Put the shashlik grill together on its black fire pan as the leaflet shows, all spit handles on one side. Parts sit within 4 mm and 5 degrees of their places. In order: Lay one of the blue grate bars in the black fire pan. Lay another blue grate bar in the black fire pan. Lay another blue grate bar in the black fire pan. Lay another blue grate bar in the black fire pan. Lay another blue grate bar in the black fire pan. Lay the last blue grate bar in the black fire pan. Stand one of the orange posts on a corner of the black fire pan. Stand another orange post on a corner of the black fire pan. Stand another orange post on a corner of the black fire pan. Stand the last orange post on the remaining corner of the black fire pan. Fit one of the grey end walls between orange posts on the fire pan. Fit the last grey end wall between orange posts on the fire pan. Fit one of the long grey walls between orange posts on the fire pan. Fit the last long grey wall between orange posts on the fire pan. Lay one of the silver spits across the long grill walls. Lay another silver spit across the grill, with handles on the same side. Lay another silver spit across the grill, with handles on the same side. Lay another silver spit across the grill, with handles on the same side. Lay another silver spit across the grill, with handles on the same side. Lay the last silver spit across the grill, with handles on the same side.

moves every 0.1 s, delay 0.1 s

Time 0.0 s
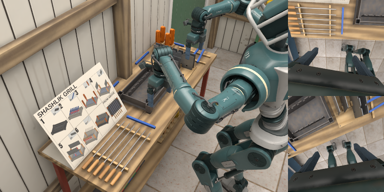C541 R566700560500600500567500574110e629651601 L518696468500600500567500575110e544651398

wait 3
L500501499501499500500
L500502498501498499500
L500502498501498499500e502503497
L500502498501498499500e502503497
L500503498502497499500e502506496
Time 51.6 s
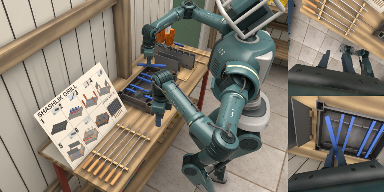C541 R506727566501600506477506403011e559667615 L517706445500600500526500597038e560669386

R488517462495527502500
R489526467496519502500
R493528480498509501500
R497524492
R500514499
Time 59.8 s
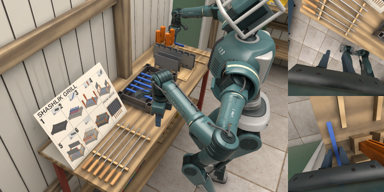C541 R554758684495599491451490413022e613680645 L517706445500600500526500597038e560669386

hold
hold
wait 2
R500498500
R500487500
R500471500
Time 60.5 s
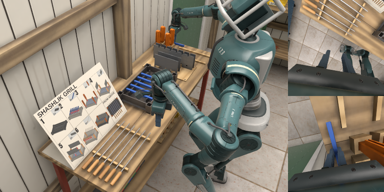C541 R554758684495600491451490413011e614679645 L517706445500600500526500597038e560669386

R500456500
R500446500
R500442499
R499442497
R495447486e505486500 Le500501500
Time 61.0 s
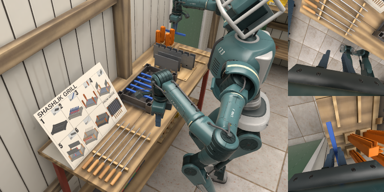C541 R554731683495599491451490413011e619672646 L517706445500600500526500597038e560669386

R491455472
R486472455501500499500
R482491442
R479501437501500499500
R479503436501500499500
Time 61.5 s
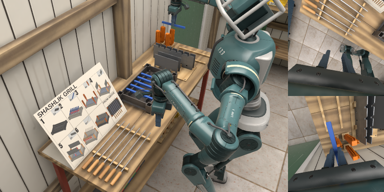C541 R547715661496600493451492413011e621669646 L517706445500600500526500597038e560669386

R479504436501500499500
R479504436501501499500e480497499
R479504436501501499500e471495497
R479504436501500499500e467497496
R479504437501500499500e461498493
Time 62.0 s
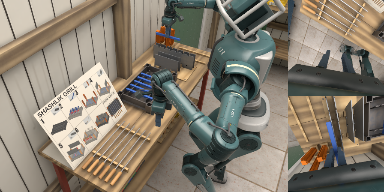C541 R535717626498600496450496413011e608668645 L517707445500600500526500597038e560669386

R479504436501500499500e458495490
R480504437502500499500
R479504437
R480510440501501500500
R482519446
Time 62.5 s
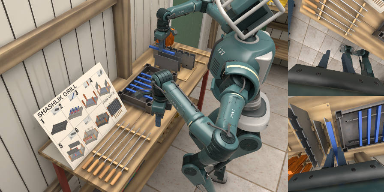C541 R524720591499600500450499413011e582667635 L517706445500600500526500597038e560669386

R488532461500500500500
R493541478
R497538492
R499528499
R500514500
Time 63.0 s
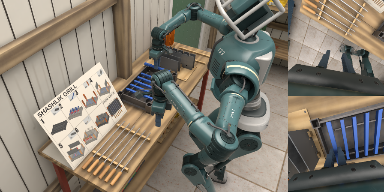C541 R519738576500600500449500414011e572675629 L517706445500600500526500597038e560669386

hold
hold
hold
hold
R500506501e499500499
R500512501500501499500e499502499
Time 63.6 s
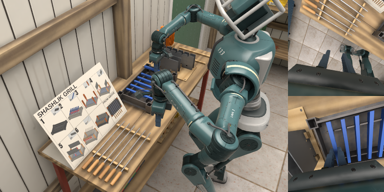C541 R519741576499600500450500414011e572676629 L517706445500600500526500597038e560669386

R500513500
R500510500
R500508500
R500506500
R500504500
